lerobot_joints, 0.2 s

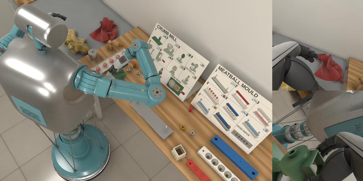R joints 49 62 -41 120 117 -92 -105, 320 -210 1041, 20 35 -92, -88 48 -1, 55, tips 15 12 125, 24 81 125, 7 82 125. L joints -1 40 19 135 57 -67 61, 437 269 1085, 30 -73 -61, -93 -37 -2, 96, tips 15 12 123, 24 -105 124, 6 -106 125. Torso joints 358. Base. Camera -436 -715 2150, 50 25 -83, 47 -88 1
{"right_j1.pos": 49.3, "right_j2.pos": 61.9, "right_j3.pos": -41.1, "right_j4.pos": 120.5, "right_j5.pos": 116.8, "right_j6.pos": -91.8, "right_j7.pos": -105.1, "right_grip.pos": 57, "right_thumb_x.pos": 14.7, "right_thumb_y.pos": 11.7, "right_thumb_z.pos": 124.5, "right_index_x.pos": 23.9, "right_index_y.pos": 81.3, "right_index_z.pos": 125.4, "right_middle_x.pos": 6.8, "right_middle_y.pos": 82.1, "right_middle_z.pos": 125.2, "left_j1.pos": -0.6, "left_j2.pos": 39.7, "left_j3.pos": 18.9, "left_j4.pos": 135.4, "left_j5.pos": 57.1, "left_j6.pos": -67.1, "left_j7.pos": 61.0, "left_grip.pos": 100, "left_thumb_x.pos": 15.1, "left_thumb_y.pos": 12.1, "left_thumb_z.pos": 123.1, "left_index_x.pos": 24.1, "left_index_y.pos": -105.4, "left_index_z.pos": 124.4, "left_middle_x.pos": 6.0, "left_middle_y.pos": -106.2, "left_middle_z.pos": 125.3, "t1.pos": 358.2, "forward.pos": 0.0, "left.pos": 0.0, "turn_left.pos": 0.0}

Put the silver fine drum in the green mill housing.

{"right_j1.pos": 49.5, "right_j2.pos": 61.9, "right_j3.pos": -41.1, "right_j4.pos": 120.5, "right_j5.pos": 116.9, "right_j6.pos": -91.9, "right_j7.pos": -105.0, "right_grip.pos": 58, "right_thumb_x.pos": 14.8, "right_thumb_y.pos": 10.6, "right_thumb_z.pos": 124.5, "right_index_x.pos": 23.9, "right_index_y.pos": 81.9, "right_index_z.pos": 125.4, "right_middle_x.pos": 6.8, "right_middle_y.pos": 83.1, "right_middle_z.pos": 125.3, "left_j1.pos": -0.6, "left_j2.pos": 39.7, "left_j3.pos": 18.9, "left_j4.pos": 135.4, "left_j5.pos": 57.1, "left_j6.pos": -67.1, "left_j7.pos": 61.1, "left_grip.pos": 100, "left_thumb_x.pos": 15.1, "left_thumb_y.pos": 11.9, "left_thumb_z.pos": 123.1, "left_index_x.pos": 23.7, "left_index_y.pos": -105.5, "left_index_z.pos": 124.3, "left_middle_x.pos": 6.1, "left_middle_y.pos": -106.2, "left_middle_z.pos": 125.3, "t1.pos": 358.2, "forward.pos": -0.2, "left.pos": -0.1, "turn_left.pos": 0.0}
